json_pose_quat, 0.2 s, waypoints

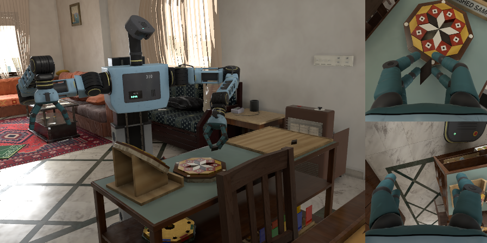R 337 -464 1061, 0 0 -100, 0 100 0, 112, tips 19 -66 131, 19 66 131, -19 66 131, -19 -66 131. L 507 170 907, 42 -42 -80, -70 -71 1, 20, tips 19 18 131, 19 -18 131, -19 -19 131, -19 18 131. Base. Camera 1638 -563 1342, -86 44 -24, 46 88 -4
{"right": {"position": [0.337, -0.464, 1.061], "rotation": [0.001, 0.000, -1.000, 0.001], "gripper": 0.112, "thumb": [0.019, -0.066, 0.131], "index": [0.019, 0.066, 0.131], "middle": [-0.019, 0.066, 0.131], "ring": [-0.019, -0.066, 0.131]}, "left": {"position": [0.507, 0.170, 0.907], "rotation": [0.122, 0.878, -0.360, 0.291], "gripper": 0.020, "thumb": [0.019, 0.018, 0.131], "index": [0.019, -0.018, 0.131], "middle": [-0.019, -0.019, 0.131], "ring": [-0.019, 0.018, 0.131]}, "base": [0.000, 0.000, 0.000]}

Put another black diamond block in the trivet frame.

{"right": {"rotation": [0.000, 0.000, -1.000, 0.000]}, "left": {"position": [0.544, 0.068, 0.906], "rotation": [0.170, 0.805, -0.501, 0.268], "middle": [-0.019, -0.013, 0.129], "ring": [-0.019, 0.013, 0.130]}}
